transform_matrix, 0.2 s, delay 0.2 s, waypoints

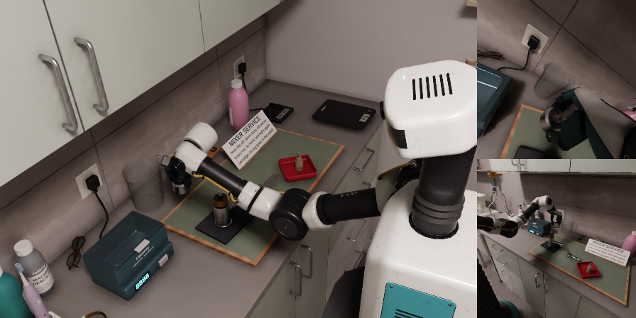R 680 -301 164, 2 0 -100, 93 -36 2, 39, tips 15 20 124, 25 74 125, 5 73 125, -10 42 57, -22 41 51. Base. Camera -9 564 1022, 40 -71 -59, -89 -45 -7
matrix: 0.356 0.934 0.017 0.680 0.935 -0.356 -0.005 -0.301 0.001 0.017 -1.000 0.164; gripper: 0.039; thumb: 0.015 0.020 0.124; index: 0.025 0.074 0.125; middle: 0.005 0.073 0.125; ring: -0.010 0.042 0.057; little: -0.022 0.041 0.051
base: 0.000 0.000 0.000

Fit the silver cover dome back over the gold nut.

matrix: 0.159 0.987 0.009 0.599 0.987 -0.159 -0.001 -0.320 0.001 0.009 -1.000 0.189; gripper: 0.024; thumb: 0.020 0.064 0.106; index: 0.021 0.050 0.119; middle: 0.005 0.050 0.117; ring: -0.010 0.044 0.056; little: -0.021 0.041 0.052
